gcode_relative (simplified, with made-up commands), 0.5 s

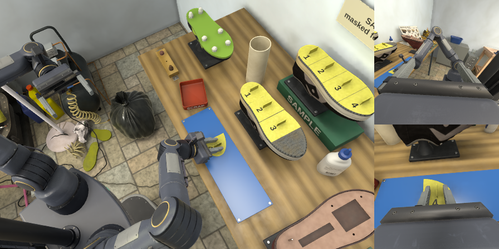R 594 -171 18, 74 -26 -61, -33 -94 0, 32. L 318 138 347, -8 -99 -13, -99 7 11, 110. Camera 324 -452 941, 24 41 -88, 70 -70 -13

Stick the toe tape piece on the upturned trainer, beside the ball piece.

T1 G91 G1 X0.0 Y0.0 Z0.0 A0.0 B0.0 C0.0 S0.0
